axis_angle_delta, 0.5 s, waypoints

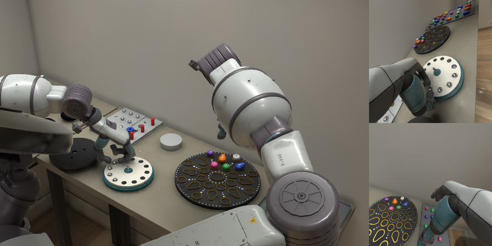R 791 27 279, 0 0 -100, 100 0 0, 119, tips 21 -14 152, 30 130 154, 6 130 155. L 570 379 26, -7 3 -100, -88 47 8, 8, tips 24 -38 133, 26 -78 135, 9 -54 91. Camera 20 -719 962, 51 67 -54, 80 -60 2

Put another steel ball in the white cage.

right position: 0.0 0.0 0.0
left position: 1.1 2.0 3.0; gripper: 0.8; thumb: 0.0 0.0 0.0; index: 0.0 0.0 0.0; middle: 0.0 0.0 0.2
